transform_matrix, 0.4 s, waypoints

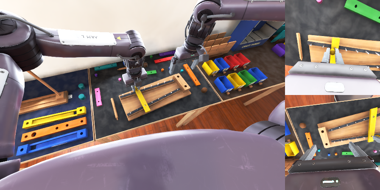R 466 -283 941, 0 0 -100, -9 100 0, 110. L 464 -44 837, -1 0 -100, 23 -97 0, 17. Base. Camera 121 -16 1364, 48 -9 -87, -19 -98 0
right matrix: -0.996 -0.094 -0.004 0.466 -0.094 0.996 0.002 -0.283 0.004 0.002 -1.000 0.941; gripper: 0.110
left matrix: 0.972 0.235 -0.006 0.464 0.235 -0.972 0.000 -0.044 -0.005 -0.001 -1.000 0.837; gripper: 0.017
base: 0.000 0.000 0.000

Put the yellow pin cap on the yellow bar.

right matrix: -0.996 -0.095 -0.004 0.466 -0.095 0.996 0.001 -0.282 0.004 0.002 -1.000 0.942
left matrix: 0.972 0.235 -0.001 0.468 0.235 -0.972 -0.003 -0.053 -0.002 0.003 -1.000 0.837; gripper: 0.000
